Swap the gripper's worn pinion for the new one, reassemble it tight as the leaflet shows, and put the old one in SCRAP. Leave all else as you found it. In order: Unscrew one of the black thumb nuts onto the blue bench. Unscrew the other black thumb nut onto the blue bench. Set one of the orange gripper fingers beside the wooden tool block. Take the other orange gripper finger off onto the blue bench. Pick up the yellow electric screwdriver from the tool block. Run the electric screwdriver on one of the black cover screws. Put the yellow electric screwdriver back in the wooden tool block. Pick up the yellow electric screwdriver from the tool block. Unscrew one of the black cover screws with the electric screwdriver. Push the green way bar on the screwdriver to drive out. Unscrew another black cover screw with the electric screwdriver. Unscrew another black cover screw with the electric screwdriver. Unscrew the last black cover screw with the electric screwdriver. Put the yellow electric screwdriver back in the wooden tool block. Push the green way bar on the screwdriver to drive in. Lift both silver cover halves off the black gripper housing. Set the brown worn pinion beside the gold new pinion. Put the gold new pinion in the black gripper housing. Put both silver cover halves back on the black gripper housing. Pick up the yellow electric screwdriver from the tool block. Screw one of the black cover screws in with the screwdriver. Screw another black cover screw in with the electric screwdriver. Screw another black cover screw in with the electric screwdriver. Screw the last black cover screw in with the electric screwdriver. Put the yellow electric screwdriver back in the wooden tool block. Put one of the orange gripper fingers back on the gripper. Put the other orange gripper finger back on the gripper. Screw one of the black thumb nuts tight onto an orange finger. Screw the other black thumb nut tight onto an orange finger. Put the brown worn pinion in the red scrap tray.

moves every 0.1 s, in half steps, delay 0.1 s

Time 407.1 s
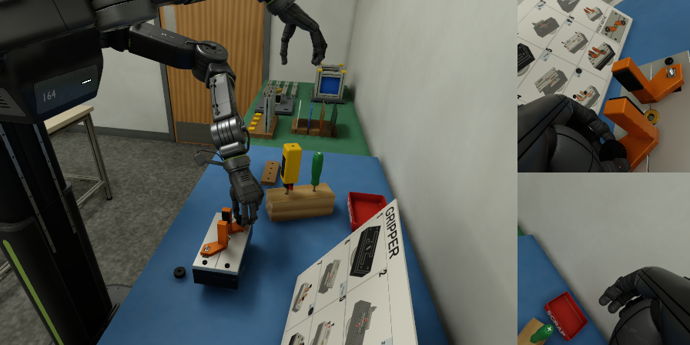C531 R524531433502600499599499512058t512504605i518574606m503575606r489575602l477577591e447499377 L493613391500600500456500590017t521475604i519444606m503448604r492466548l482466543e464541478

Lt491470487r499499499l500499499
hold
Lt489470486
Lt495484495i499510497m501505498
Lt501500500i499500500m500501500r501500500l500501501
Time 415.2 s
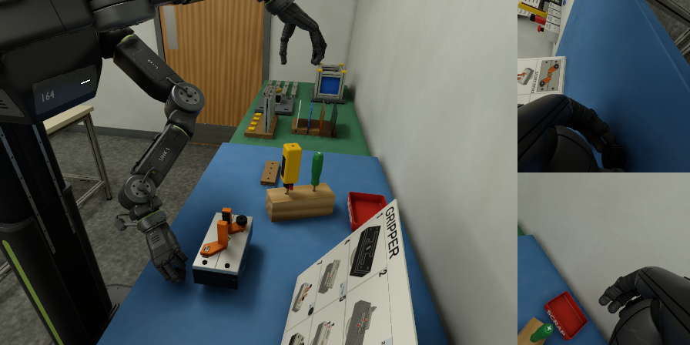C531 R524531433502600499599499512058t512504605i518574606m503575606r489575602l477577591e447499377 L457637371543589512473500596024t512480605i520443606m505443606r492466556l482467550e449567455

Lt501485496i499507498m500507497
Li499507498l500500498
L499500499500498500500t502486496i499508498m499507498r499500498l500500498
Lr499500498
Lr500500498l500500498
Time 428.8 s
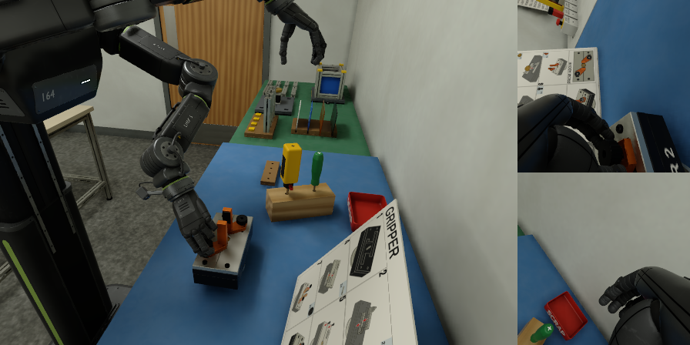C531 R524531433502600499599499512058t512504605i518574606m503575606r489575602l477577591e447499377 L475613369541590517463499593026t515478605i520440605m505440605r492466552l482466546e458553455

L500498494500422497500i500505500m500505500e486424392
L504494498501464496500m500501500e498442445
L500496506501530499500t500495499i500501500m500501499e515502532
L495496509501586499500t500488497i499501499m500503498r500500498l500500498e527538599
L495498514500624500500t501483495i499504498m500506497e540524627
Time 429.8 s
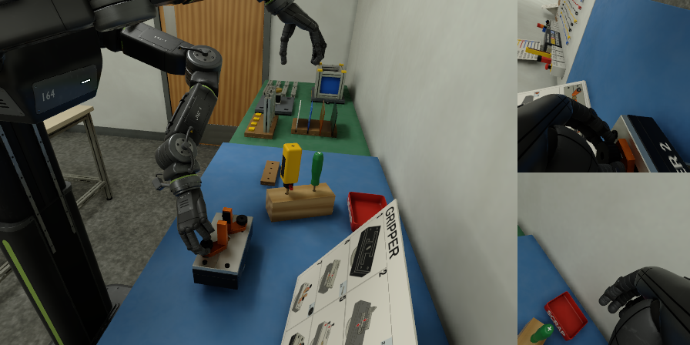C531 R524531433502600499599499512058t512504605i518574606m503575606r489575602l477577591e447499377 L474614369546589495514499599020t515475604i520443605m505442605r492466552l483467547e464540460

L499496492499392501500t500501500i500498500m500498500l500500501
L501494490499364499500i500498500l500500501
L501496490499366499500m500499500
L497498489499378499500m500501500e452516388
L497498492500400497500t498500500i500504500m500504500r500500502l500500502e476440377
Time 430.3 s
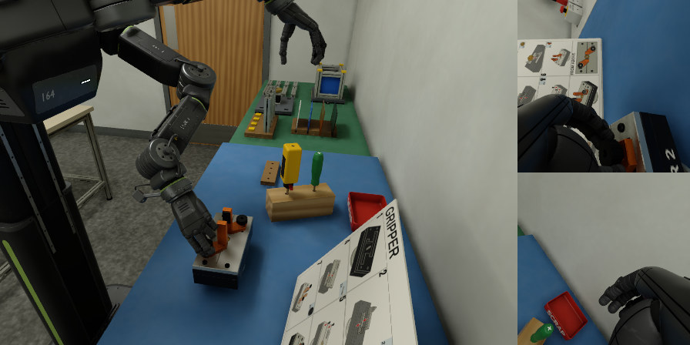C531 R524531433502600499599499512058t512504605i518574606m503575606r489575602l477577591e447499377 L475613369540589520455500589025t514478604i520440605m506440605r492466553l482467548e457554453

L498496496501436496500t498501500m500505500e490426408
L501494501501484496500t499500500i499500500m500501500e502462470
L498496506501548499500t500493499i499500500m500501499e519516554
L496496510500600500500t501486497i499504499m499503498r500500498l501500498e532536611
L498498514499630499500t501484496i500506499m499506498e543512629
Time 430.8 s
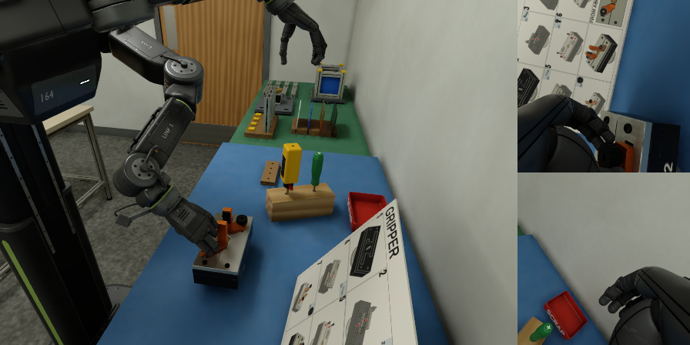C531 R524531432502600499599498512058t512504605i518574606m503575606r489575602l477577591e447499377 L474614368533589531433499574023t513477604i519442605m505441605r492466555l482467550e456549446

L498498514499640499500t501487496r500500497e546466613
L498500511500644500500t500487496i499508498m500508498l500500498e547414574
L499498507500616500500t500492498i499505499m500506499l500500499
L500496500497530500500t500498500i500501500m500501500r500500501l500500501
L500496494497440500500t500501500i500498500m500499500e478562494
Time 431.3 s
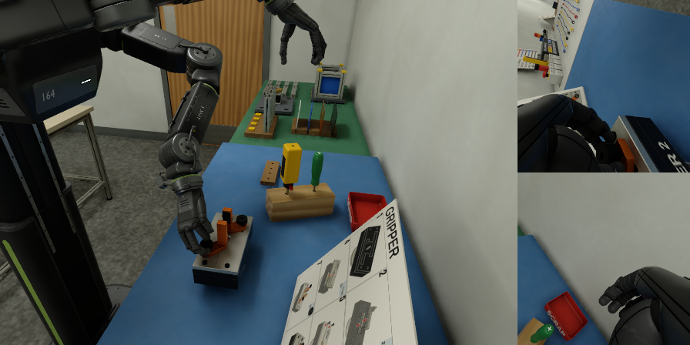C531 R524531433502600499599499512058t512504605i518574606m503575606r489575602l477577591e447499377 L474614369545589493518498598020t514475604i520443605m504442605r492466552l482467547e464540460

L499496492497380500500t500501500i500498500m500498500
L501494490496362499500t500501500i500497500m500498500
L501496490497368497500
L495500490500382500500m500500499e462486378
L498498493501410499500t499499500i500504500m501503500r500500502l500500502e482428382
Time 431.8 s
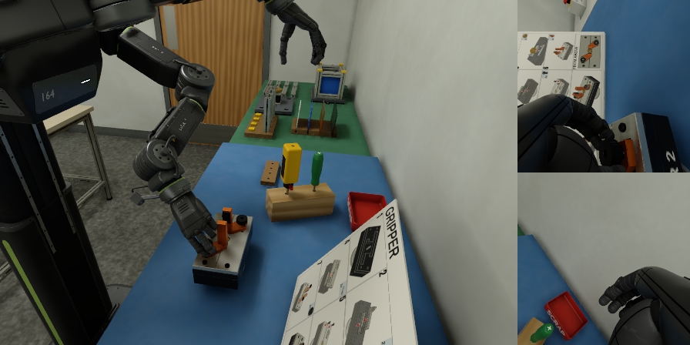C531 R524531433502600499599499512058t512504605i518574606m503575606r489575602l477577591e447499377 L475613369539590522450500587026t514478605i520439605m504439606r492466554l482467549e456555452

L503494497501448496500t499494498i499504499m501504499r500500501l500500501
L501494501501504496500t500488497i499506499m500506499r500499499l500500499e507478495
L496496507501564499500t501484495i499506498m500507497r500500497e523528574
L495496512500610500500m500506498l501500498e535532620
L497496513499634499500i499506499m500506498r500500498l501500498e544498628
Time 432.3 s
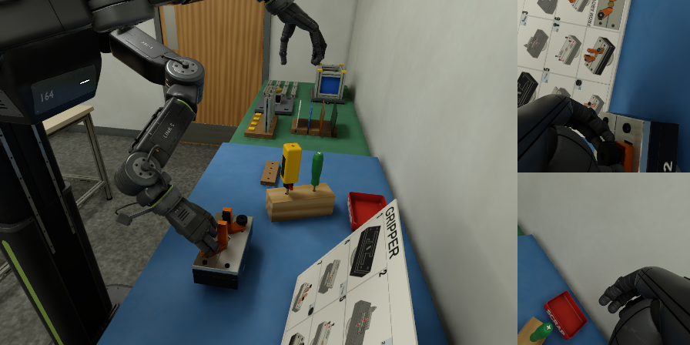C531 R524531432502600499599498512058t512504605i518574606m503575606r489575602l477577591e447499377 L474614368532589532430499572021t514476604i520442605m505442605r492466553l482467548e455548442

L498496511499644499500t499487496r500500498e547450603
L496498510500646500500r500500498l500500498e547396555
L501496508497618500500i499507498r500500498l500500498e535382509
L503494505496570502500
Lr499499498l500499498
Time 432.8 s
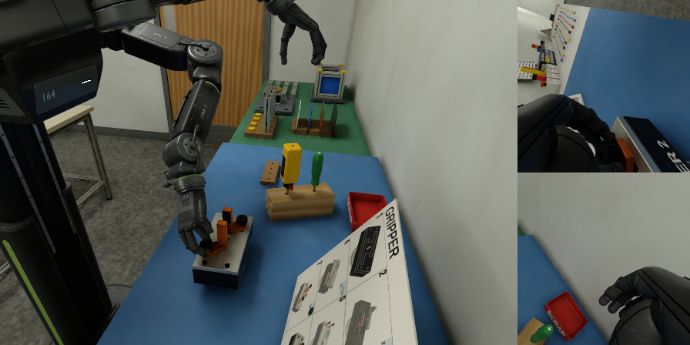C531 R524531433502600499599499512058t512504605i518574606m503575606r489575602l477577591e447499377 L474614369545589490525499597020t514475604i520443605m505442605r492466550l483467546e464537460

hold
L497494500500502500500
hold
L494498498500476500500t499494499i500503500m500504499
L493498493500430500500t499500500i500501500m500501500e480598520
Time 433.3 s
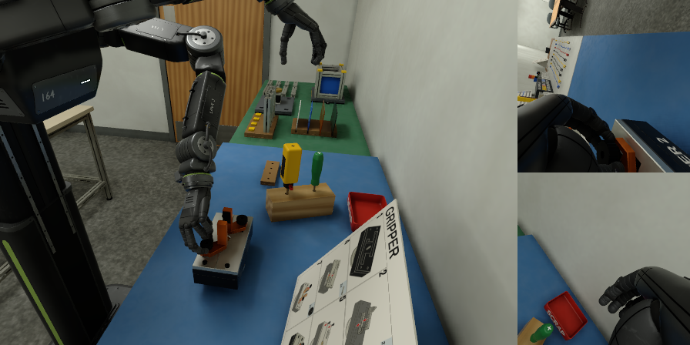C531 R524531433502600499599499512058t512504605i518574606m503575606r489575602l477577591e447499377 L475613369542589483537500593020t514475604i520442605m505442605r491466548l482466544e465532459

L494496492500386500500t500501500i500499500m500499500e463624497
L499494492499362499500t501501500i500498500m500498500e449614455
L502494491497364497500i500498500e435606429
L499496492498380496500e431584418
L494500492501398499500m500501500e464490393
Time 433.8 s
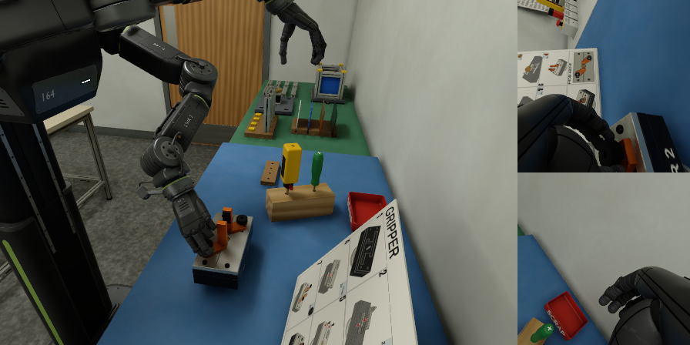C531 R524531433502600499599499512058t512504605i518574606m503575606r489575602l477577591e447499377 L475613369539590520455500589026t514478605i520440605m505440605r491466548l482466544e455557452

L496500496501418499500t499500500i500505500m500505500r500501507l500501506e490416387
L503496500501450496500t499496499i499502499m500502499
L504496504501494496500t499490498i499504499m500504498r500500504l500500503e507464483
L498496506501554499500t501485496i499505499m500506498r500499498l500499498e521520561
L495498512500602500500m500506498l501500498e534534613
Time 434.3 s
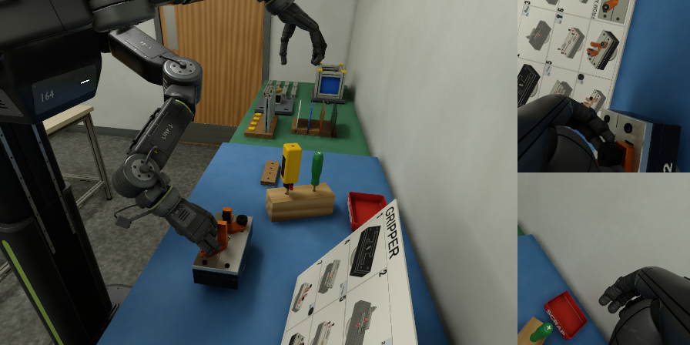C531 R524531432502600499599499512058t512504605i518574606m503575606r489575602l477577591e447499377 L474613368528589535422500563023t513477604i520442605m505442605r491467554l482467549e454546438

L497498513500632500500t500486496i499507499m500506498l501499498
L498498514499642499500i499508498m500507498r500500498l501499498
L497500513500646500500r500500498e548408567
L498498509497610500500t499492498i500505499m500504499r500500499l500500499e534412531
L499496501497520500500t500499500i500501500m500501500r500500501l500501501e505492515
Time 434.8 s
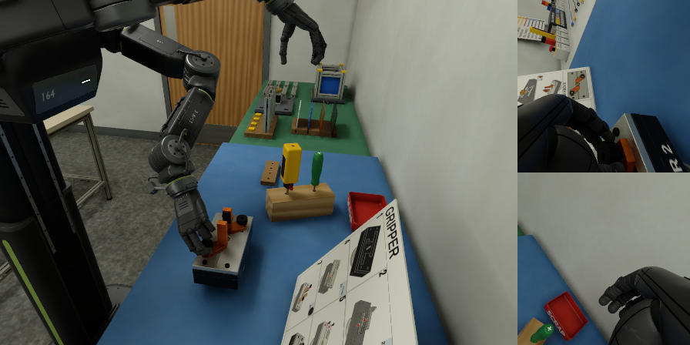C531 R524531433502600499599499512058t512504605i518574606m503575606r489575602l477577591e447499377 L474614369546589496512498599021t514475604i520443605m505442605r492466550l482466545e464539461

L500496494497430500500t501501500i500498500m500499500
L499496492499376501500t501501500i500498500m500498500e456598456
L501494490499366499500t501501500i500498500m500498500e438600429
L499494492497378497500e431586418
L494500492499396499500m500501500e457512401
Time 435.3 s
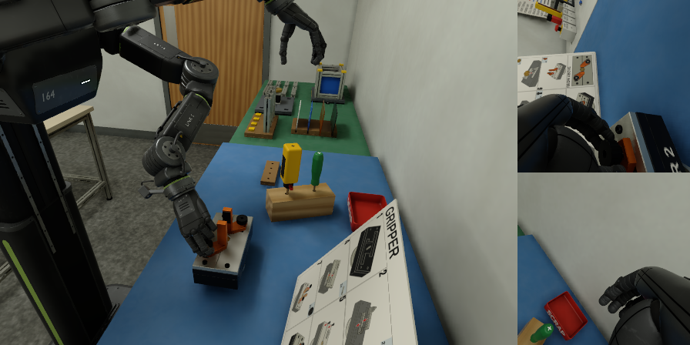C531 R524530433502600499599499512058t512504605i518574606m503575606r489575602l477577591e447499377 L475613369540589519458500591026t514478605i520440605m505440605r492466551l482467546e455556452

L497502495501412499500t498499500i500504500m501503500r500500504l500501504e486424383
L503496497501444496500i500501500m501500500e502410411
L504494501501482496500t499494498i500502499m500502499l500500502e505452464
L498496506501544499500t500489497i499504499m500504498r500500498l500499499e518512548
L495498512501596501500t501487496i499505498m500505498l501500498e530540607
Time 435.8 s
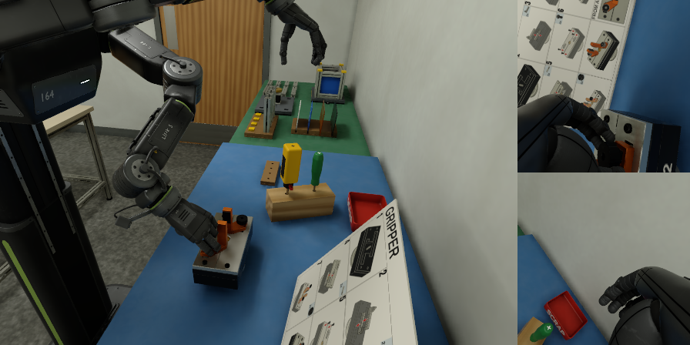C531 R524531432502600499599499512058t512504605i518574606m503575606r489575602l477577591e447499377 L474613368528589535422500562024t513478605i520442605m506441605r492466555l482467550e454546438

L497498513500628500500t501487497i499505499m500505499l501500498
L498498514499640499500t500487496i499505499m500506498r500500498l501500498
L499498513499644499500i499506499r500500498l500500498e549418578
L499498510499624499500t499492498i500505499m500504499
L500496503497538500500t500498500i500501500m500501500r500500501l500500501
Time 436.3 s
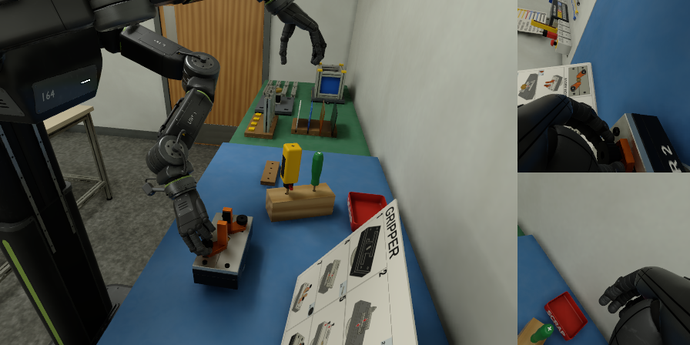C531 R524531433502600499599498512058t512504605i518574606m503575606r489575602l477577591e447499377 L474614369546589502498499600021t514475604i519442605m505441605r492466551l483467547e462545459

L501496496497446500500t500501500i500499500m500499500e481556497
L499498492499384501500t500501500i500498500m500499500
L501494490499366499500e442598430
L501494490497376497500e432592420
L495498490499392499500m500501500e450530405
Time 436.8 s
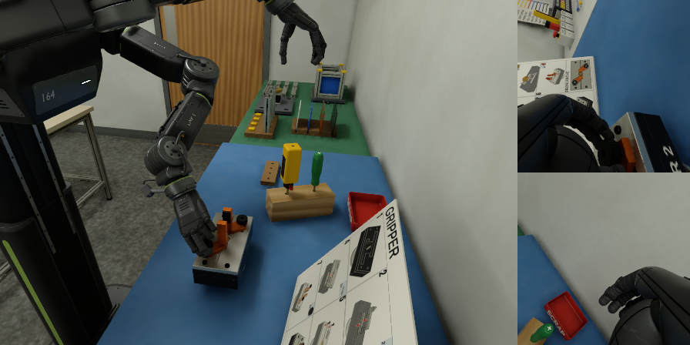C531 R524530433502600499599499512058t512504605i518574606m503575606r489575602l477577591e447499377 L475613369543589514471499596025t514477604i520440605m505440605r492466552l482467548e459552456

L495500493501408499500t498501500i500501500m500502500r500500503l500500503e480436384
L500498497501436496500i500504500m500504500e498408402
L504494501501472496500m500500501l500500502
L500496506501532499500t500499500i499500500m500501500e516502533
L495496509500586500500t501493499i499501500m500502499r500500499l500500499e529538600
